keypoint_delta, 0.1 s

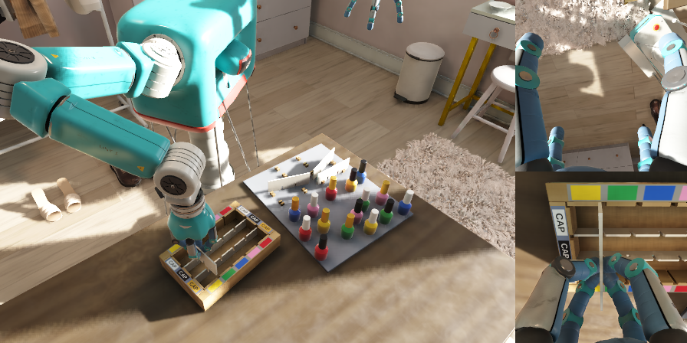R -128 608 425, 0 100 0, 100 0 1, 1, tips 0 -7 122, 7 0 122, 0 7 123, -7 0 122. L 321 390 1054, 0 100 0, -33 0 -94, 126, tips 0 73 123, 73 0 123, 0 -73 123, -73 0 123. Base. Camera 692, -1 68 73, 100 1 0

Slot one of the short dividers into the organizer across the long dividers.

R501501500504500500495500500t500520485i470501474m499468471r532501471 L500500500 B500500500
